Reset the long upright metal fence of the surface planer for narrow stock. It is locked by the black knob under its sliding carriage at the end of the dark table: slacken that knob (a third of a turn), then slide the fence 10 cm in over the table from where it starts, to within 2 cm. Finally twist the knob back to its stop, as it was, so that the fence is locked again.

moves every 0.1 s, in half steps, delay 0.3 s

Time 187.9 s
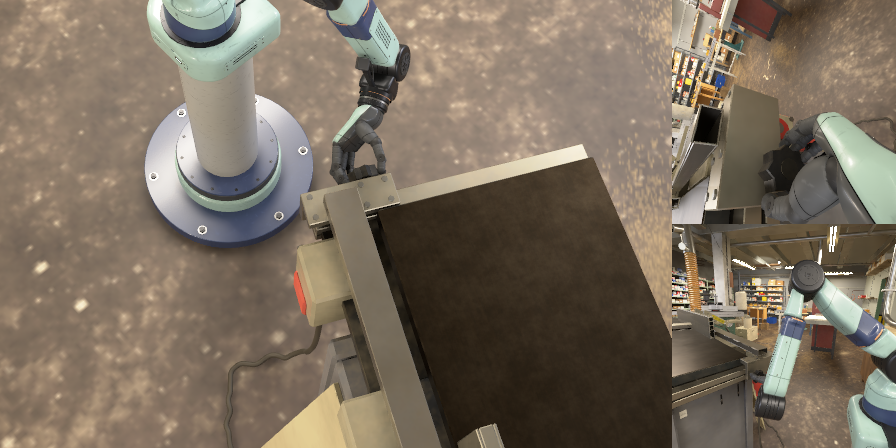C568 R535867422528500404414544475055t515513624i521583625m504583625r487579621l472581609e512771464

Rt504545484i499474495m500485497
Rt504546483i499472494m500483496r500498500l500498500
Rm500482496r500497500l500497500
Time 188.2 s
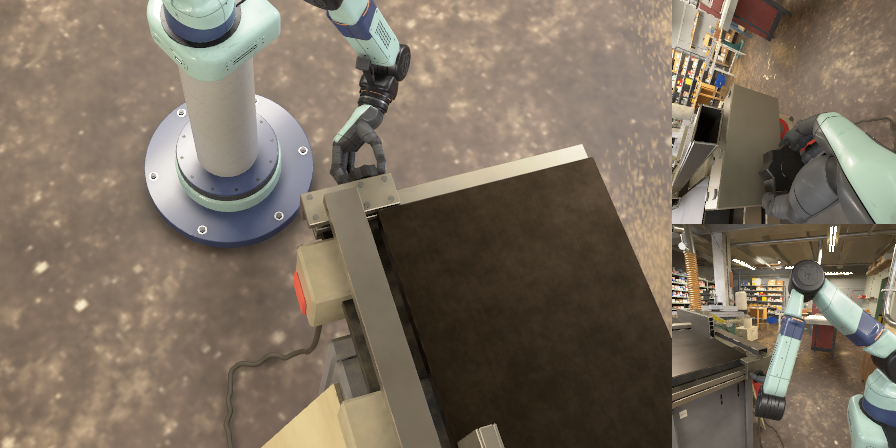C568 R536867422529500404414544474051t515515624i521582625m504583625r488577621l472579609e512771464

Ri499471494
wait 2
R500500500497500510500
R500500500495500520500
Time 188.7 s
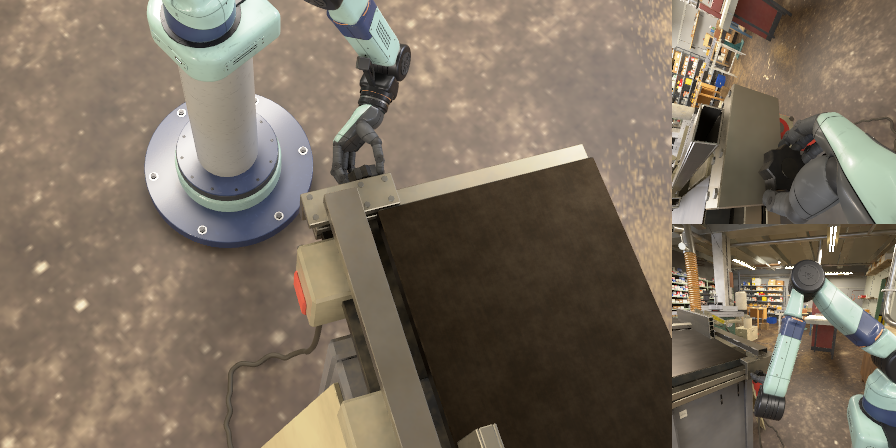C568 R536867422529500404414544474050t515517624i522581625m504582625r488576621l472577609e512771464

R500502500491500531500
R500500500488500538500
R500500500488500538500
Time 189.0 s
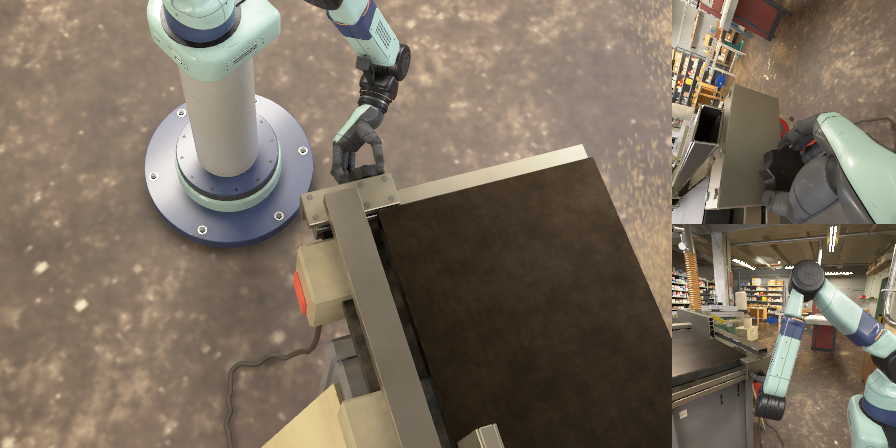C568 R536867422529500404414543474050t516516624i522581625m503582625r488575621l472576609e512771464

R500498500488500532500t497546482m503484496
R500498500492500521500
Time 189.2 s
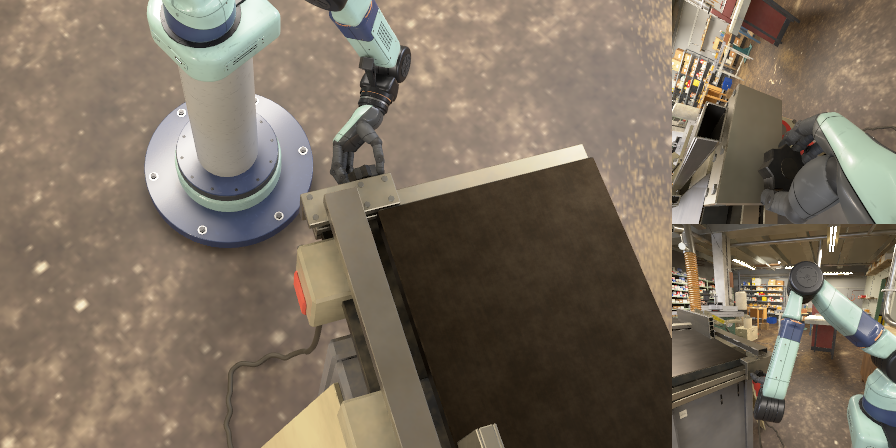C568 R536867422529501404411536473050t518517624i521581625m503581625r488575621l472576609e514773465

Rt494546482
hold
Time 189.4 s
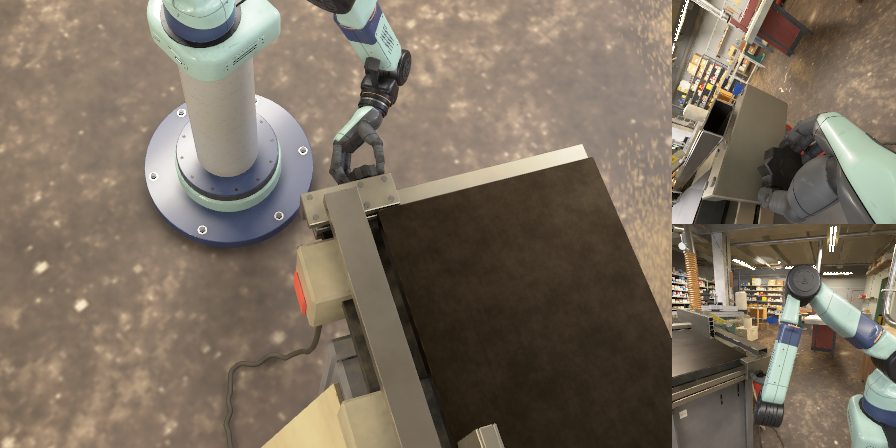C568 R536868422529500404407525472049t522517624i520581625m502581625r488575621l472576609e517775465

hold
R512498504t494546482
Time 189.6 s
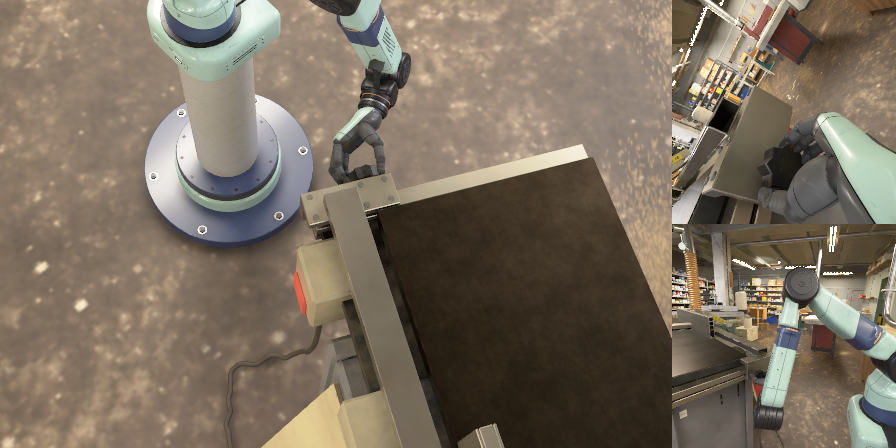C568 R536868422529500404406518472049t522517624i520581625m502581625r488575621l472576609e518777466

R523498507
R540498513500500504500t493545482
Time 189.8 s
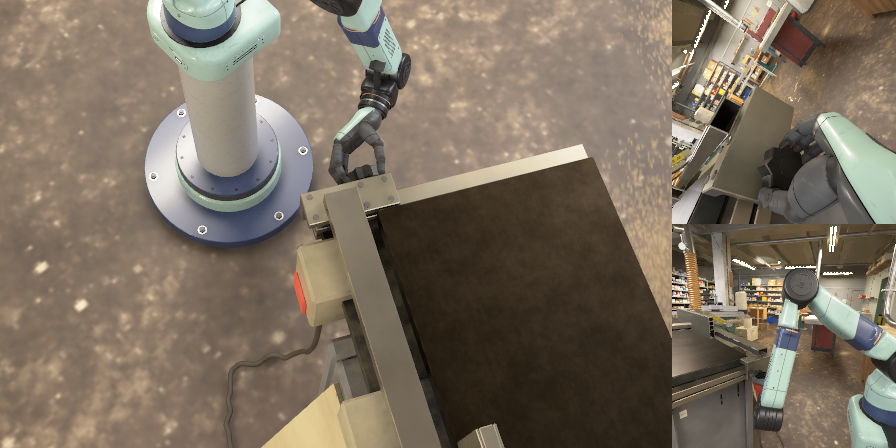C568 R536868422529500404406517472049t521517624i520581625m503581625r488575621l472576609e519777466

R556498517t492542483i500467492m503480495r500493499
R573498523t499541482i500466493m502480496r500494499
